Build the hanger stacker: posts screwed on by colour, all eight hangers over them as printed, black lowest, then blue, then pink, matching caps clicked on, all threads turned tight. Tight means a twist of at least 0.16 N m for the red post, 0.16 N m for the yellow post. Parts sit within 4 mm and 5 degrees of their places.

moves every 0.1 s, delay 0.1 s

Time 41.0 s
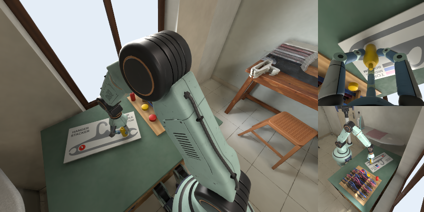C549 R448649336501600499422501562034t500475647i521511647m478513647e499525300

R500500501500558500500t500511496i486493493m516490493
R500500500500558500500t500511496i485493493m515490493
R500500500500558500500
R500499500500557500500
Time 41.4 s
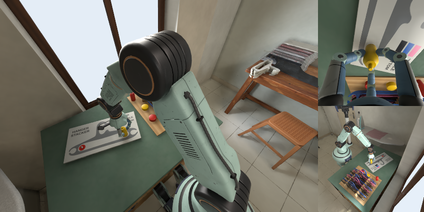C549 R448649336500600499497501600030t500477646i521510646m480513646e499525300

R500499500500558500500
R500500500500559500500i485494494
R500500499500558500500
R500499499500558500500
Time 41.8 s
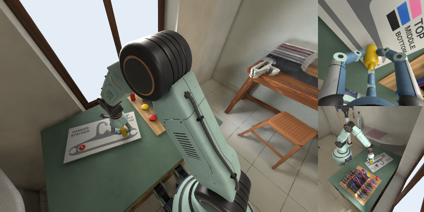C549 R448649336500600499575501566030t500477646i520510646m480513646e499525300

R500499500500556500500
R500500500500547500500
R500500500500538500500i482497493m511486493
R500500499500534500500i482500493m510483493
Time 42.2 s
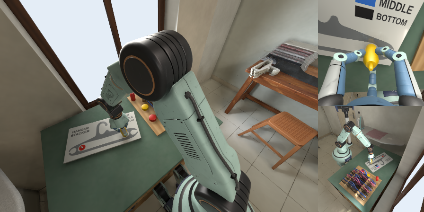C549 R448649336500600500600500496030t500477646i522506646m484517646e499524300

R500499499500531500500i482503494m508481493
R500499499500520500500
Ri480505494m508480493
Ri480506494m507479493
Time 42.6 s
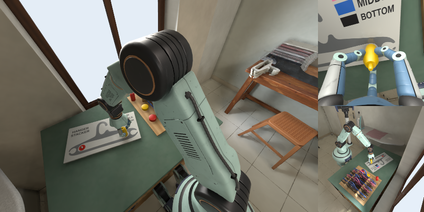C549 R448649336500600500592500462030t500477646i522505646m484517646e499524300

Rm507478493
Rt500508497i486501496m508486495
R500500499500501500500t500503499i495501499m502495499
R499500499t500499500i502498500m500501500
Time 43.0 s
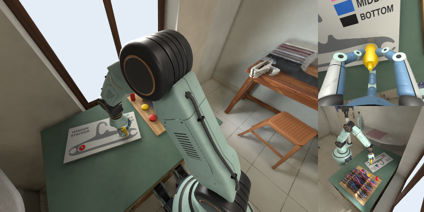C549 R448649336500600500592500461030t500476646i520509646m483516646e499524300

Rt500497500i504499500m498502500
Rt500496500i505500500m496503500
Rt500494500i505504500m492501500
Rt500496500i504506500m493499500
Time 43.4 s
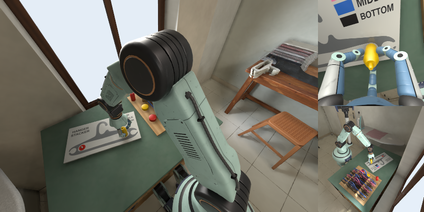C549 R448649336500600500592500460038t500472646i525508646m480519646e499524300

Ri501506500m495497500
hold
R500498500i499502500m499498500
R500495500m499499500
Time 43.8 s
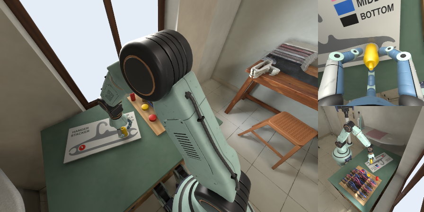C549 R448649336500600500592500461045t500469646i527514646m474516646e499524300

R500488500
R500480501500499500500
R500473503500494499500
R500467506500487499500
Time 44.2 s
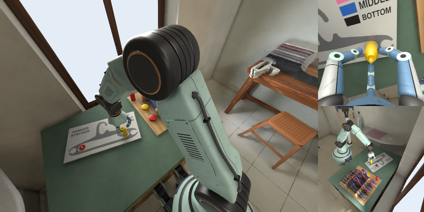C549 R448642336500600500593500462045t500469646i527515646m473515647e501522298

R499468512500477499500
R499472517500468499500
R498478522499460498500
R498485525499456498500
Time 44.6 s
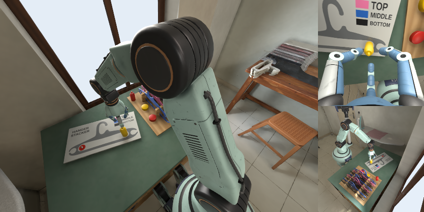C549 R447629342501600500600499501045t500469646i527515646m473515647e505519296

R499490527499454498500
R499493527500454499500
R499495528500454499500
R499497529499454499500
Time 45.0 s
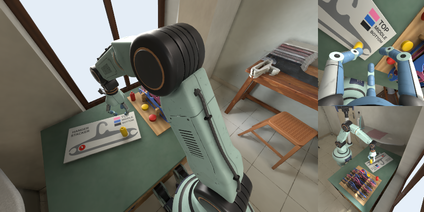C549 R447625354503600500576497564045t500469646i527515646m473515647e504522301

R499497529499455499500
R499498529499454499500
R500498529499454499500
R500498529499454500500
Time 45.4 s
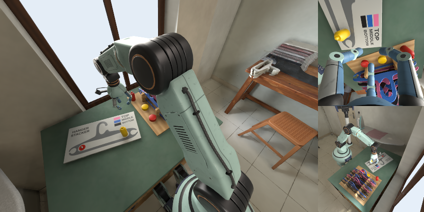C549 R446623367504600500518499598045t500469646i527515646m473515647e501528307

R500499530499454500500
R501499530499453500500
R501500528500454500500
R501500528500454500500
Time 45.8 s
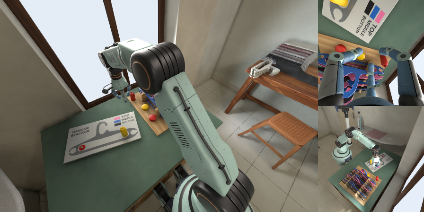C549 R447623380504600501450501587045t500469646i527515646m473515647e499534314

R501500528500454500500
R501501528500453500500
R501501527501454500500
R502502527501453500500
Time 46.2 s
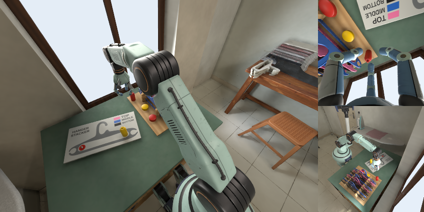C549 R447623392502600502406501535045t500469646i527515646m473515647e498542321

R502504526501453500500
R503506525502454500500
R503509523502453500500
R502513522503454500500
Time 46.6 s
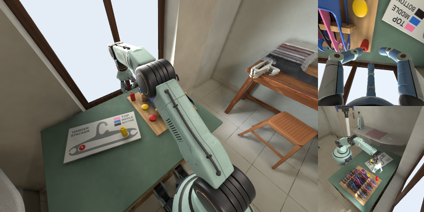C549 R448625403500600504406501466045t500469646i527515646m473515647e497551328

R502517519503461500500
R502519514502469500500
R501517509501478500500
R501513506501488500500
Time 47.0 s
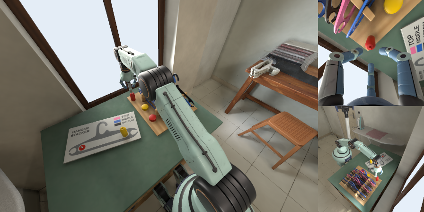C549 R449633410497600505437502422045t500469646i527515646m473515647e497560333

R500508503501495500500
hold
hold
hold
R501506499
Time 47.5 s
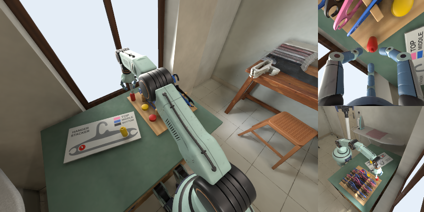C549 R449635411496600506443503418045t500469646i527515646m473515647e497562334

R502513498
R502522498
R502528499
R501526500
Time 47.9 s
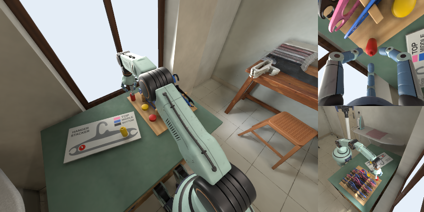C549 R449641411496600506443503418045t500469646i527515646m473515647e497562334

R500518501
R499509500
R500503500
R500500500
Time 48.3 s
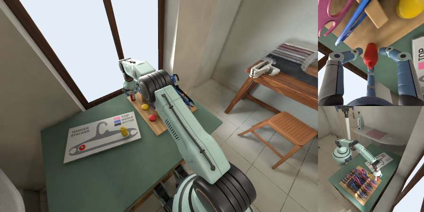C549 R449649411496600506443503418045t500469646i527515646m473515647e497565335

hold
Rt500504500i496498500m504497500
hold
Rt500504500i496498500m504498500
Rt500504500i496498500m504498500
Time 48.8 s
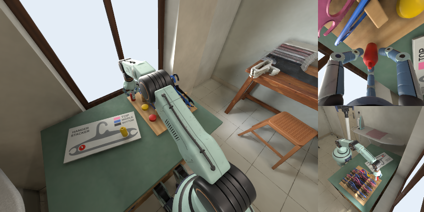C549 R449649411496600506443503418040t500472646i524514647m476514647e497565335

Rt500504500i496498500m504498500
Rt500504500i496498500m504498500
Rt500501500i499499500m502499500
Rt500505498i493496497m507496497
Rt500509496i488493494m513492494
Rt500512495i485491492m516491492
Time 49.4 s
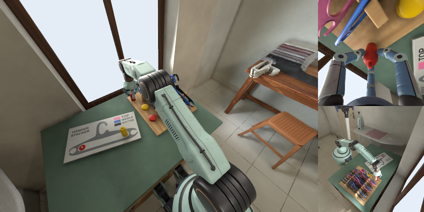C549 R449649411496600506443503418032t500476647i521512647m479512647e497565335

hold
R500499500
R500498500m514491493
R499495499500499500500
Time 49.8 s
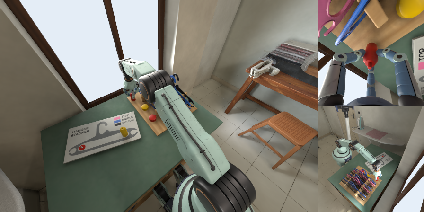C549 R449649411496600506443503418031t500477646i520511646m480512646e497565335

R498491497500498500500
R492485490499495499500
R485481481498490499500
R477480470498484499500
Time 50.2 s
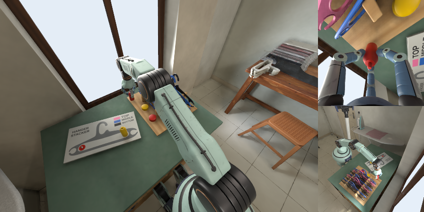C549 R447644408497600505448502415031t500477646i520511646m480511646e496563334

R470481459497480498500
R466486452497476498500
R464491448497474498500
R464493446497474499500
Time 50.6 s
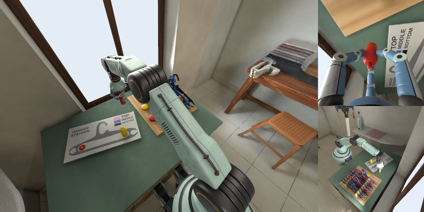C549 R434637389498600500478500402031t500477646i520511646m480511646e491555326

R464494446497474499500
R464495445498473500500
R465496444499473501500
R466497443499473501500
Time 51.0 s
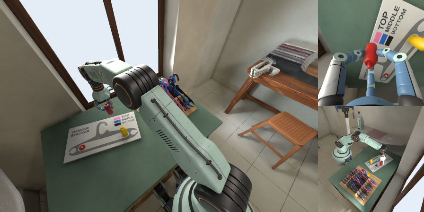C549 R418635365500600497519497402031t500477646i520511646m480511646e484549315

R467497444499474501500
R468498443499474502500
R469499443499474503500
R470503444500474504500
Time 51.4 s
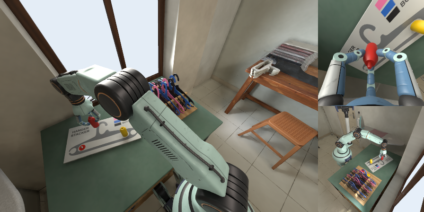C549 R404634340499600496556497417031t500477646i520511646m480511646e479545304

R472508447500476504500
R478512455500480503500i486493494
R484514467500485503500
R490513480500490503500
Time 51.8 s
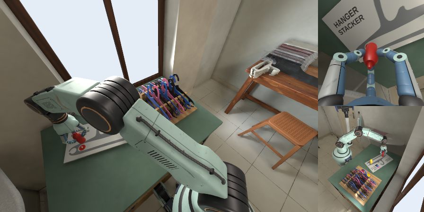C549 R393638318496600496580501440031t500477646i520511646m480511646e474545294

R496511490500495501500
R499507496
hold
hold
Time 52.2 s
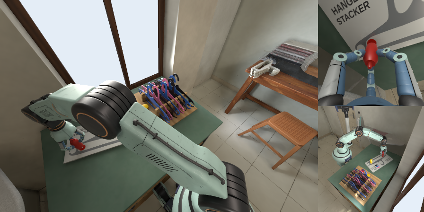C549 R391642314495600496584502446031t500477646i520512646m480511646e472546292

R500499501
R500500501
R500504502500500501500
R500507503500500502500
R499507502
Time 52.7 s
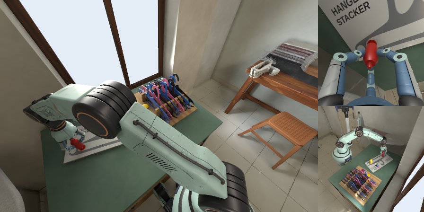C549 R391643315494600496584503446031t500477646i520512646m480511646e472546293

R500507500
R500506500
R500505500
R500503500
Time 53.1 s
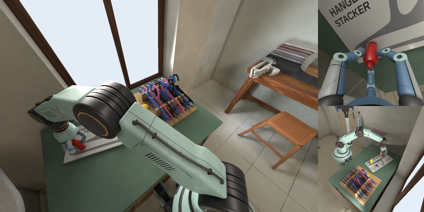C549 R391646315493600496584504446031t500477646i520512646m480511646e471547293

hold
hold
R500502500
R500504500500501500500
R500503500500508500500
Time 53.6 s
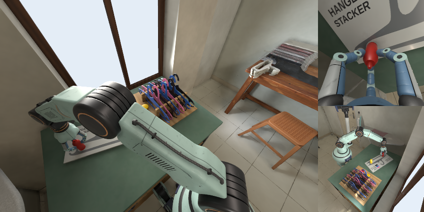C549 R391647315493600496584503446031t500477646i520512646m480511646e471548293

R500501500500519500500i487492494
R500501500500535500500
R500502500500551500500
R500502500500557500500
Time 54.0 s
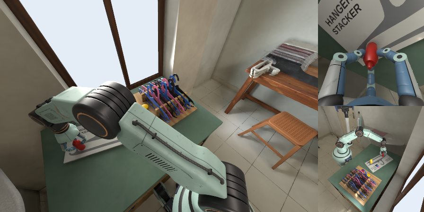C549 R391647315492600498565504424031t500477646i520511646m480512646e471547293

R500501500500559500500
R499501500499559500500
R499502500499558500500
R499502501500559499500
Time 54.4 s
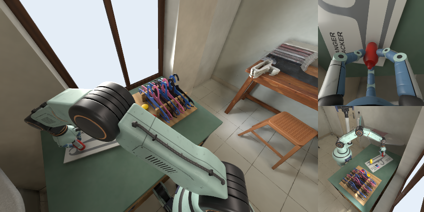C549 R391647315493600504484503401030t500477646i520511646m480512646e471546291

R500501501500559499500
R499501501500559500500
R500502501500558500500
R500501501500558500500
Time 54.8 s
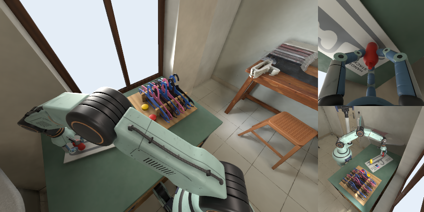C549 R391647315500600508414504450030t500477646i521511646m481512646e468549290

R500501501500559500500m513489493
R500501501500559500500
R500502501499558500500
R500501501499558500500
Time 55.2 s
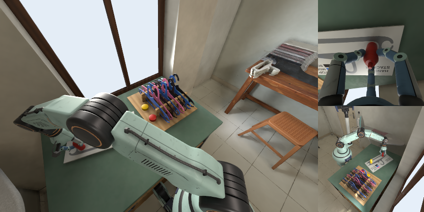C549 R390647315506600506406504535030t500477646i521511646m481512646e466554290

R500501501500558499500
R500502501500557499500
R501501501500558500500
R501501501500559500500
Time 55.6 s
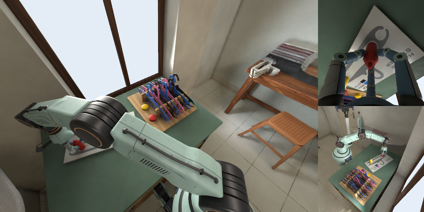C549 R390647315509600499466504594030t500477646i521511646m480512646e465558292

R501501501499559500500
R501501501499559500500i485494494m512489493
R501501501500557500500
R501501500500558500500
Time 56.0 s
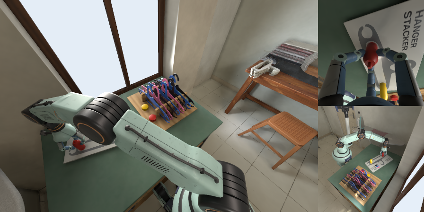C549 R391647315505600492551504586030t500476646i521511646m480511646e466556294

R501501500500558500500
R500501500500559500500
R500501500500555500500
R500501500499534500500t500512495i488493495m514491493
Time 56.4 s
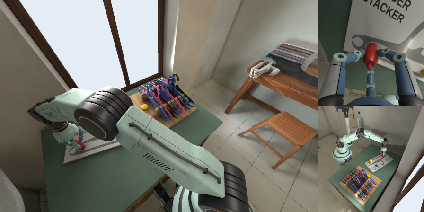C549 R391647315497600492599504516030t500476646i519511646m479511646e469552294

R500501500499511500500
hold
hold
R500501500500498499500t500509496i491495496m511493495
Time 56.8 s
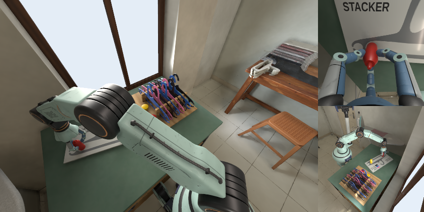C549 R391647315495600493599504485030t500476646i519511646m479511646e470550294

R500501500500496499500t500503499i497498499m504498499
R499501500500493500500t500499500i501501500m499501500
R499501500501488500500t500497500i503501500m497502500
R499501500501471500500t500496500i503501500
